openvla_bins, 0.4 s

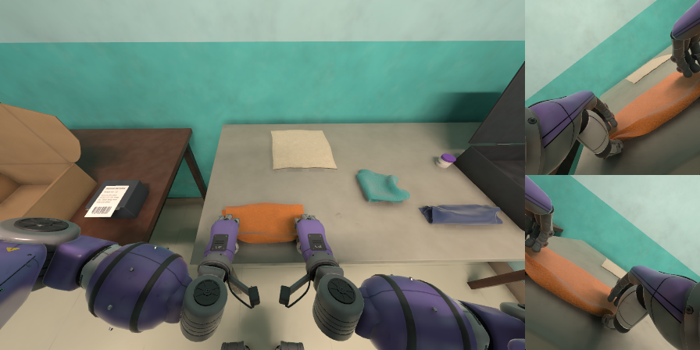R 106 169 503, 0 29 96, 0 -96 29, 24, tips 15 27 124, 21 66 126, 4 66 125, -12 67 121. L -81 170 503, 0 28 96, 0 96 -28, 25, tips 15 -27 124, 21 -66 125, 4 -67 125, -13 -67 122. Base. Head 0 49. Camera 519, 0 -66 -75

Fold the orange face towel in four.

128 127 127 128 128 128 77 128 125 128 128 131 128 128 131 128 128 131 128 128 127 127 128 128 128 79 128 131 128 128 124 128 128 125 128 127 125 128 128 128 128 128 128
